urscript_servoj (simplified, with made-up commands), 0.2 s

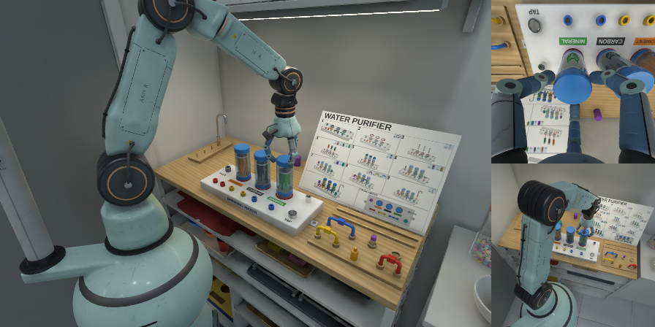R joints 69 19 108 8 51 -86, 159 -429 176, 0 -1 -100, 98 19 0, 59, tips 0 -38 146, 30 17 145, -33 22 146. Torso joints 292. Base. Camera -599 -226 591, 87 -9 -48, -13 -99 -5
servoj([1.2128, 0.3233, 1.8859, 0.1420, 0.8862, -1.4944])
rq_move(149)
set_thumb([0.000, -0.038, 0.146])
set_index([0.030, 0.017, 0.145])
set_middle([-0.033, 0.022, 0.146])
set_torso([0.292])
set_base([0.000, 0.000, 0.0000])

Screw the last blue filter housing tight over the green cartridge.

servoj([1.2122, 0.3318, 1.8893, 0.1436, 0.8740, -1.4965])
rq_move(130)
set_thumb([0.000, -0.042, 0.146])
set_index([0.038, 0.022, 0.146])
set_middle([-0.036, 0.021, 0.146])
set_base([0.000, 0.000, 0.0001])
